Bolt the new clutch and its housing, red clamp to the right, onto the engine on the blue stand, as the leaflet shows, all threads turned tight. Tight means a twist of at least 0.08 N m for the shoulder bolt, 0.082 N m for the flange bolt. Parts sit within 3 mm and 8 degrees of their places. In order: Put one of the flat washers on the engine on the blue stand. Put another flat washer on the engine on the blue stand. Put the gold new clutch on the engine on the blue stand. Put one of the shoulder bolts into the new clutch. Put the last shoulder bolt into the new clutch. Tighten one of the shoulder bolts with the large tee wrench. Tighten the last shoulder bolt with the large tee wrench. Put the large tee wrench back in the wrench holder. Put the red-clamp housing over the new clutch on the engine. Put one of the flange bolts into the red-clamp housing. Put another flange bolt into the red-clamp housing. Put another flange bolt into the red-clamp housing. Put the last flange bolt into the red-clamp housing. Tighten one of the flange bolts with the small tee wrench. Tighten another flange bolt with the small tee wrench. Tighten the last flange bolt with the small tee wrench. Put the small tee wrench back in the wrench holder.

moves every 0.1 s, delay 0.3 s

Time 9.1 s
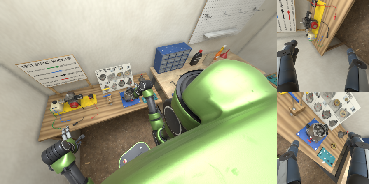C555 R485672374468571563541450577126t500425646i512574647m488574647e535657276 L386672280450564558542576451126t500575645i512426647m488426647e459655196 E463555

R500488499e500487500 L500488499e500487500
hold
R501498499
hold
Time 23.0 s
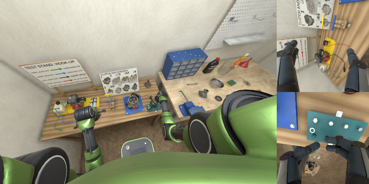C558 R536738349500600503584498555013t500484629i512514630m488514630e550654275 L416671323479564573518576438126t500575645i512426647m488426647e447654216 E488558

R493498500506444494500
R493498500505445493500
R493498500502445492500
R493498500499445492500
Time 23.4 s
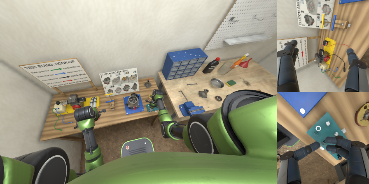C558 R534738350499599512532489594013t500485630i512514630m488514630e547654278 L416671323479564573518576438126t500575645i512426647m488426647e447654216 E488558

R493497501496444492500
R493497501494444492500
R493497502492444492500
R493498502492444493500
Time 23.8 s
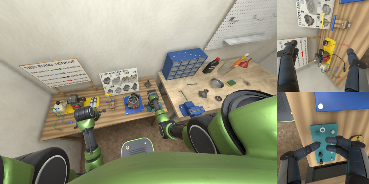C558 R532737351498599515467486593013t500485630i512514630m488514630e545654278 L416671323479564573518576438126t500575645i512426647m488426647e447654216 E488558

R493498501492444494500
R493498500493446496500
R494498500495453497500
R496498500498463498500
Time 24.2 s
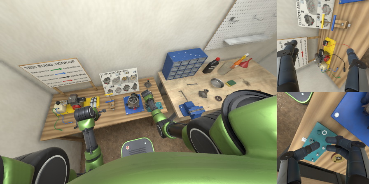C558 R529737351500600506416497554013t500485630i512514630m488514630e542653280 L416671323479564573518576438126t500575645i512426647m488426647e447654216 E488558

R498499499500478499500
R500499499500490500500
R500499499500497500500
hold
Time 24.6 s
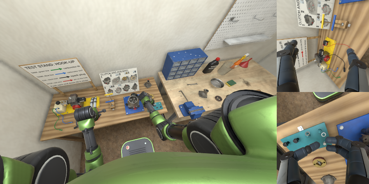C558 R527736352503600500400503496013t500485630i512514630m488514630e541654276 L416671323479564574518576438126t500575645i512426647m488426647e447654216 E488558

hold
R500500499
R500503499
R500508499
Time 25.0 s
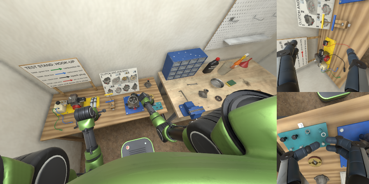C558 R527736352503600500401503490013t500485630i512514630m488514630e541654275 L416671323479564573518576438126t500575645i512426647m488426647e447654216 E488558

R499515500
R498524500
R498528501
R499526500
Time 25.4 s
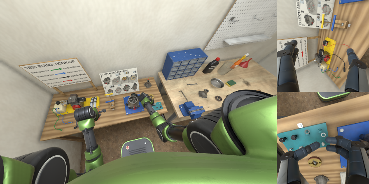C558 R527737352503600500400503491013t500485630i512514630m488514630e541654276 L416671323479564574518576438126t500575645i512426647m488426647e447654216 E488558

R499519500
R500513499
R500508499
hold
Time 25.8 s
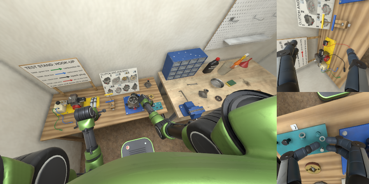C558 R526746352503600500400503491013t500485630i512514630m488514630e539653280 L416671323479564573518576438126t500575645i512426647m488426647e447654216 E488558

hold
Rt500499501
hold
hold
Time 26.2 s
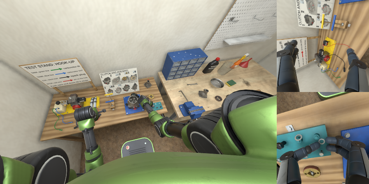C558 R526749352503600500400503491012t500485629i512514630m488514630e538652282 L416671323479564574518577438126t500575645i512426647m488426647e447654216 E488558

Rt500503501i500496500m500496500
Rt500504501i500495500
Rm500495500
Rt500504501i500495500m500495500
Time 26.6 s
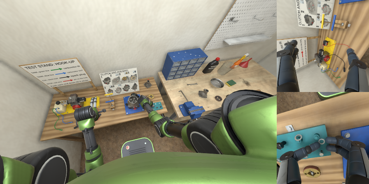C558 R526749352503600500400503491012t500485629i512514630m488514630e538652282 L416671323479564573518576438126t500575645i512426647m488426647e447654216 E488558

Rt500499501i500499500m500495500
Ri500500499m500495500
Rt500501499i500498499m500501500
Rt500502499m500501499
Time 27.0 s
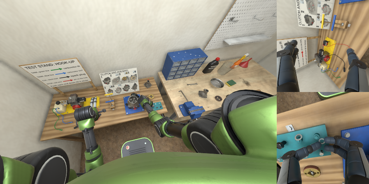C558 R526749353503600500400503491005t500488629i512511631m488509630e538652282 L416671323479564574518576438126t500575645i512426647m488426647e447654216 E488558

Rt500502500
hold
hold
hold
R500501498
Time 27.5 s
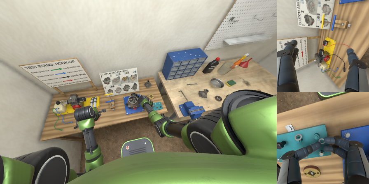C558 R526749353503600500400503491005t500488629i512511631m488507629e538652282 L416671323479564574518576438126t500575645i512426647m488426647e447654216 E488558

R500500498
R500497498
R500494498
R501489498
R501485499
R501484499
R500485499
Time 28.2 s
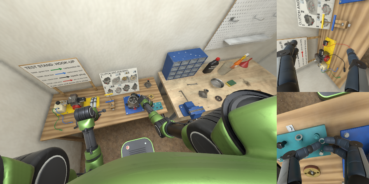C558 R526747352503600500400503491004t500488629i512511631m488507629e539653280 L416671323479564573518576438126t500575645i512426647m488426647e447654216 E488558

R500490499
hold
hold
hold
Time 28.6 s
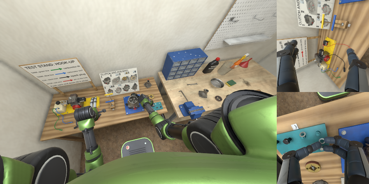C558 R526743352503600500400503491004t500488629i512511631m488507629e540653279 L416671323479564574518577438126t500575645i512426647m488426647e447654216 E488558

R497492501501499499500
R493483502501497499500
R485467504501495498500
R478454505501493497500
R472443506501492496500
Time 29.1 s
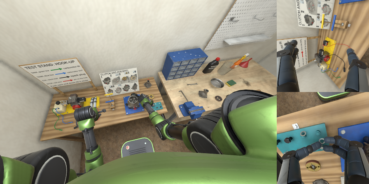C558 R525741352504600501401504490004t500488629i512511631m488507629e540653277 L416671323479564573518576438126t500575645i512426647m488426647e447654216 E488558

R469439507501491496500
R466439508501491496500
R463445509500491496500
R452463512500491496500
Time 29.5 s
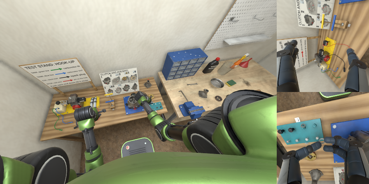C558 R519728354506600502402507483004t500488629i512511631m488507629e539653276 L416671323479564574518576438126t500575645i512426647m488426647e447654216 E488558

R444481514500491496500
R445494514500493496500
R455498511501494497500
R472499506
